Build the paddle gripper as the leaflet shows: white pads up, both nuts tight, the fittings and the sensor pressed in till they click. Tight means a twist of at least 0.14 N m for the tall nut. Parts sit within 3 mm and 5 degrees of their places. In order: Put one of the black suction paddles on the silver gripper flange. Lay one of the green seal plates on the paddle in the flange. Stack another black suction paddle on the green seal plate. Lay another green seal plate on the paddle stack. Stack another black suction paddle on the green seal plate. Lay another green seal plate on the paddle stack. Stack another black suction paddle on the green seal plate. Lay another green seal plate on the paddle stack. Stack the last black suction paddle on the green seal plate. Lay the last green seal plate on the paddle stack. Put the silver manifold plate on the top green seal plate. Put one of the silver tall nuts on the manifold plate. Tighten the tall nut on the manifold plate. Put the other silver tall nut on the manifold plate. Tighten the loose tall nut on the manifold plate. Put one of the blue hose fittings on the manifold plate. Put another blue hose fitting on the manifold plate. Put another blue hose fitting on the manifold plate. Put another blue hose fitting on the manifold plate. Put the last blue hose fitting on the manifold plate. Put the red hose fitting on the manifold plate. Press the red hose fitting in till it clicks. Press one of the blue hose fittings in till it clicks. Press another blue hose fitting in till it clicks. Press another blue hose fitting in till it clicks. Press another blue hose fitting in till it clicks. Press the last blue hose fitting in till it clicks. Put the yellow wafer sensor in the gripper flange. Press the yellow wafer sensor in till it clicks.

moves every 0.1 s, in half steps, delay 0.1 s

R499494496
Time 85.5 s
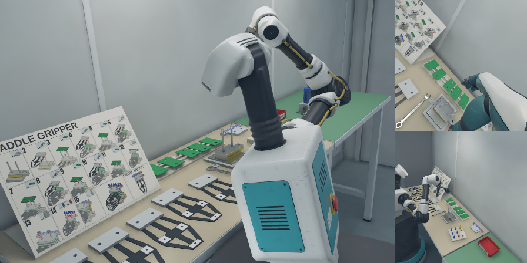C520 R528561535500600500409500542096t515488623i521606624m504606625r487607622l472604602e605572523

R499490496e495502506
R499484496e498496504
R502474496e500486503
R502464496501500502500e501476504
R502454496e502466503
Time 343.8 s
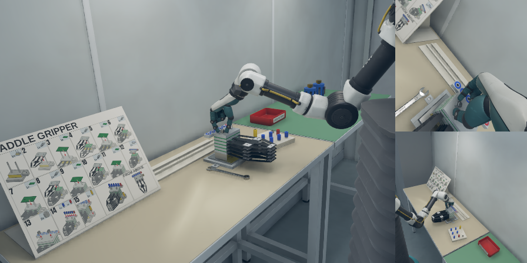C520 R517606549501600501403500525009t514530624i515563625m507545562r490543556l478542551e610583514

R502498499497380500500
R502498499497382500500i500501500
R502498499498382501500
R502496499498388501500
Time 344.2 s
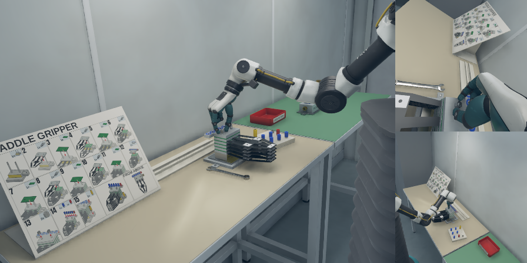C520 R517606549501600501414501449009t514530624i515563625m507545562r490543556l478542551e608574528

R502496499498406501500
R503496498497426500500t499500500i500499500
R503496498500436500500
R503496498500442500500t498499500
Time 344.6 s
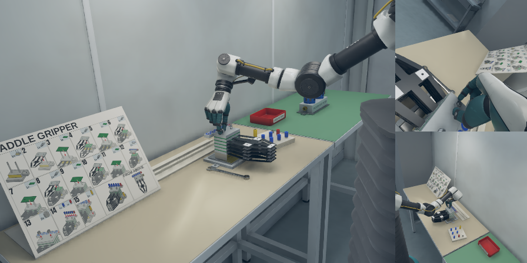C520 R517606549500600500458500409008t515531624i515563625m507545562r490543556l478542551e592561530

R502494496500460500500
hold
hold
hold
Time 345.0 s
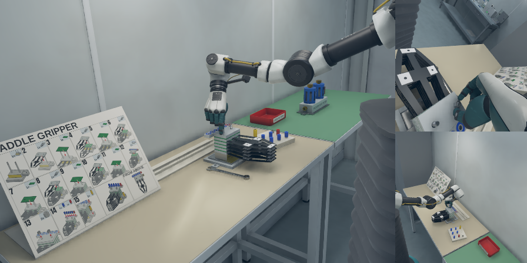C520 R517606549500600500480500402009t514530624i515564625m507545562r490543556l478542551e582550528

Rt501500500
hold
R505496496i500501500m500499505r500498504l501498503
R505496496t501499501m500499504r500499504l500499503
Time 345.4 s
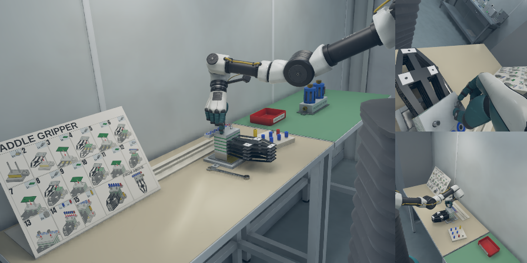C520 R517606549500600500480500402009t514530624i515563625m507545562r490543556l478542551e582551528

Rm499499507r500497504l501498505
Rm499499505r500499505l500499504
Rm500500505l501499504
Rm500500502l500500502
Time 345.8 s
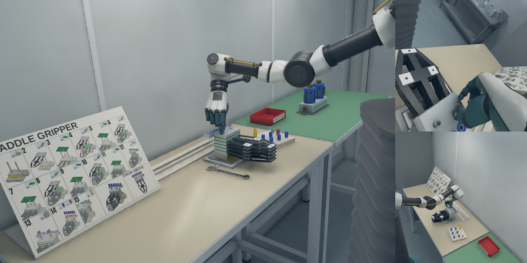C520 R518606549500600500480500402010t515529625i515564625m506543570r490540562l478540557e583551528

Rt500506500i500495500m500500504r500500503l500500502
R503496498500496500500
R502496496500494500500t500506500i500495500
R502498496500502500500t500506500i501495500
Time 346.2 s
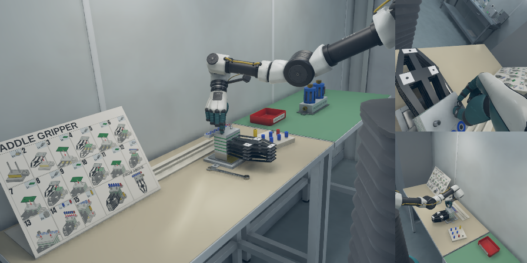C520 R518606549500600500481500402003t515534625i515561626m506543574r490540566l478539559e583551528

R502498496500514500500t500503499i500497499
R503498498500526500500t500509497i501493497m500500498r500500499l501500499
R503498498500534500500t501514495i502488495m500500497r500500497l501500497
R503498498500548500500t502515494i502487495m500500497
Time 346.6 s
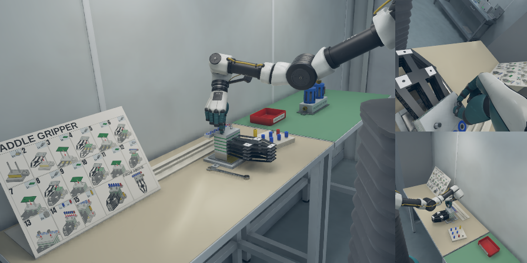C520 R518606549501600500471500404001t514535625i516559625m506544573r490540565l479540559e585553529

R503496498501562502500m500500497r500500497
R502496496501582502500t503514495m500500497r500500497l500500498
R502496496500598500500i502487496m500500497l501500498
R502496496498608501500m500500497r500500497l501501498
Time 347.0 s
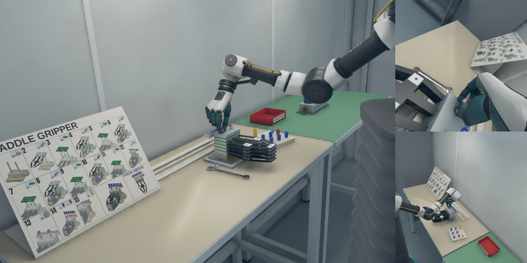C520 R518606549501600501432501427000t514536624i516558625m506544570r490540561l479540555e598566531

R502498496500612500500m500500497r500500497l500501498
R502498496501616502500
R502498496501620502500m500500497r500501498l500500498
R500498497501622502500
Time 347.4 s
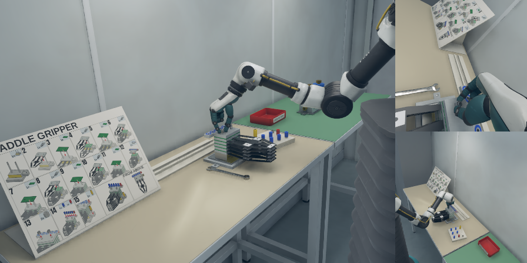C520 R518606549500600500400500494000t514536624i516558625m507544566r490540558l479541553e611578526

R500498497502620499500
R500498497500624497500t504514495m500501498r499501499l500501499
R500498497500626497500
R500498497502628496500
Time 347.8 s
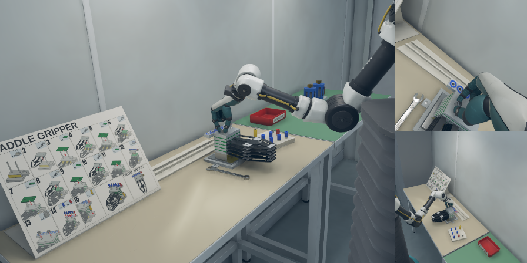C520 R518606549499600499427500568001t514536624i516558625m507545564r490541557l479541552e608584508

R502498496502628496500r500501499
R502498496502626496500
R502498496500626497500
R502498496500608497500
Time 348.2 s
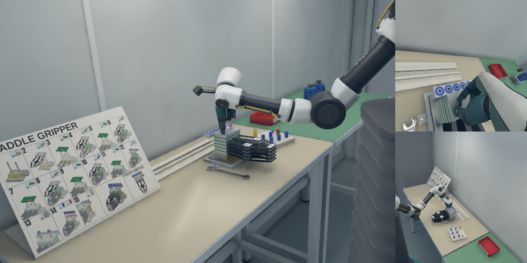C520 R518606549499600500503501600001t514535624i516558625m507545563r490542556l478541551e593577497

R502496496500568497500
hold
hold
hold
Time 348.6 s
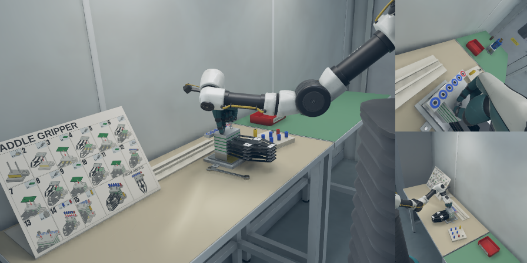C520 R518606549499600500542500591001t514535624i516558625m507545563r490542556l478541551e582567498

hold
hold
hold
R499498496
hold
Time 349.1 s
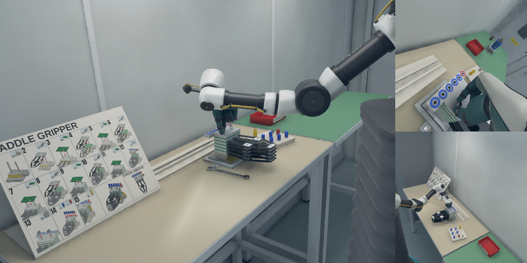C520 R518606549500600500541500591001t514535624i516558625m507545563r490542556l478541551e582567498

hold
R500498497500486500500t504513496i502489496
R500498497500472500500t502506498i501495498
R500498497500460500500t500499500i500501500
